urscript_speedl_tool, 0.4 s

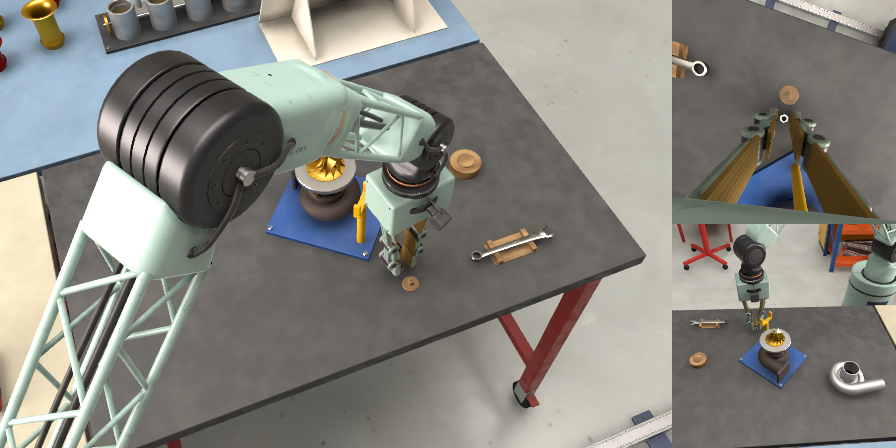R 101 1087 676, 0 100 -1, -86 0 -51, 22. Base. Camera 1123, -1 82 57, 100 2 0

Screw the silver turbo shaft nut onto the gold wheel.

speedl(in_tool([-0.001, -0.001, 0.024, 0.01, -0.01, 0.04]), a=5)
rq_move(224)
set_base([0.000, 0.000, 0.000])
